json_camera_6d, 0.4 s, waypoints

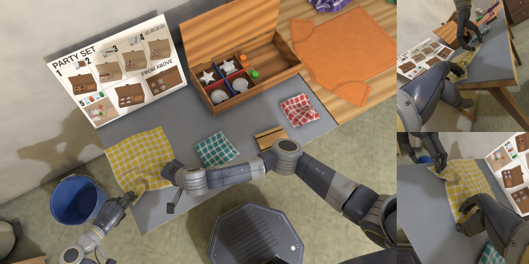R -85 179 921, 12 38 91, -83 -47 31, 30, tips 15 24 124, 24 69 125, 6 69 125, -10 40 66, -21 39 59. L -259 274 916, 23 -6 97, -47 87 17, 73, tips 15 -4 124, 24 -91 125, 6 -91 125, -10 -40 66, -22 -39 59. Base. Camera 946, -1 -32 -95
{"right": {"position": [-0.085, 0.179, 0.921], "rotation": [-0.547, 0.796, -0.261, -0.828, -0.468, 0.309], "gripper": 0.030, "thumb": [0.015, 0.024, 0.124], "index": [0.024, 0.069, 0.125], "middle": [0.006, 0.069, 0.125], "ring": [-0.010, 0.040, 0.066], "little": [-0.021, 0.039, 0.059]}, "left": {"position": [-0.259, 0.274, 0.916], "rotation": [0.851, 0.496, -0.172, -0.470, 0.866, 0.170], "gripper": 0.073, "thumb": [0.015, -0.004, 0.124], "index": [0.024, -0.091, 0.125], "middle": [0.006, -0.091, 0.125], "ring": [-0.010, -0.040, 0.066], "little": [-0.022, -0.039, 0.059]}, "base": [0.000, 0.000, 0.000]}

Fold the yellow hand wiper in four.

{"right": {"position": [-0.064, 0.210, 0.913], "rotation": [-0.548, 0.797, -0.253, -0.827, -0.471, 0.306], "gripper": 0.030, "thumb": [0.015, 0.025, 0.124], "index": [0.024, 0.069, 0.126], "middle": [0.006, 0.069, 0.126], "ring": [-0.010, 0.040, 0.066], "little": [-0.021, 0.039, 0.059]}, "left": {"position": [-0.246, 0.304, 0.910], "rotation": [0.849, 0.500, -0.173, -0.464, 0.861, 0.208], "gripper": 0.075, "thumb": [0.015, -0.002, 0.124], "index": [0.024, -0.092, 0.125], "middle": [0.006, -0.091, 0.125], "ring": [-0.010, -0.040, 0.067], "little": [-0.021, -0.039, 0.059]}, "base": [0.000, 0.000, 0.000]}
